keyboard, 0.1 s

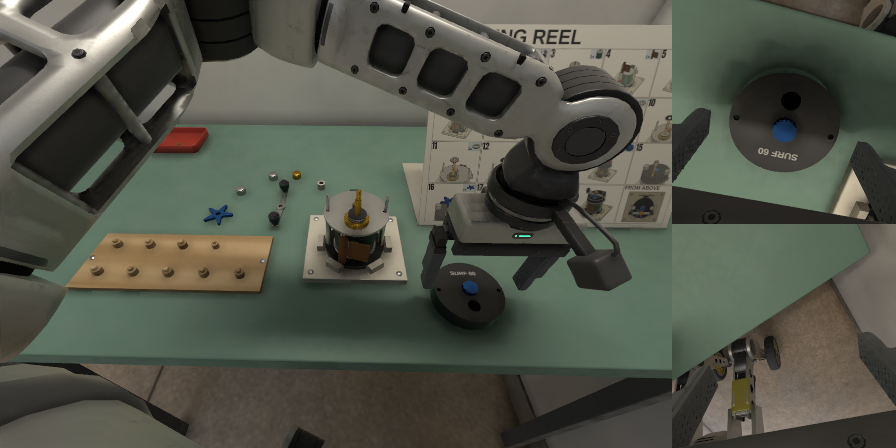R 465 128 121, 0 100 0, 93 0 -37, 110. L 177 304 205, 0 100 0, -100 0 2, 109. Base. Head 22 45. Camera 1203, 0 71 70, 100 0 0

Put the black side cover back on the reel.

L> f7 s1
